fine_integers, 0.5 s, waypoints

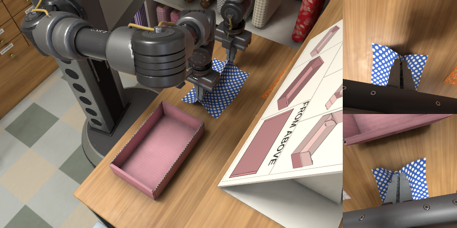R 434 -120 63, 0 0 -100, -98 22 0, 3. L 478 75 61, 1 0 -100, 98 -22 1, 3. Base. Camera 647 -710 887, -27 49 -83, 92 38 -8
43401,-11951,6343,19610,-24523,-6,272,47756,7490,6096,24508,19619,92,263,0,0,0

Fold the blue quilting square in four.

45394,-12343,10917,19606,-24514,-10,87,49699,6981,10769,24516,19631,94,121,1,0,-1
